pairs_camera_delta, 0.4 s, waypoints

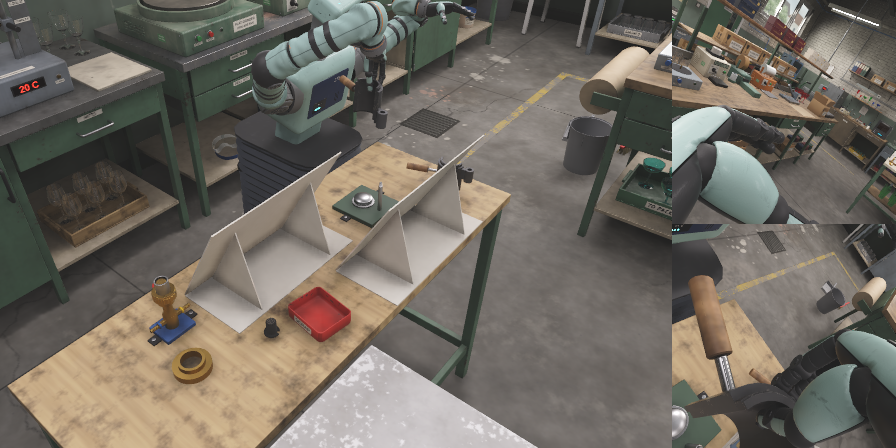R 93 -346 1456, -7 87 49, 48 -40 78, 5, tips 14 29 104, 19 46 106, 3 46 106. L 384 -647 1809, 42 70 -57, -91 31 -29, 81, tips 13 10 103, 18 -89 104, 3 -89 105. Base. Camera 1000, 0 -79 -62

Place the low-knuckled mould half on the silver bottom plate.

R: position x=-1 y=-3 z=-1 rotation rx=-0.2 ry=-0.1 rz=+0.1 grip=-5 thumb thumb_x=+3 thumb_y=+35 thumb_z=-20 index index_x=-3 index_y=-25 index_z=-14 middle middle_x=+1 middle_y=-11 middle_z=-6 | L: position x=-1 y=-1 z=+0 rotation rx=+0.1 ry=+0.2 rz=-0.2 | base forward=+15 left=+52 turn_left=-2.0
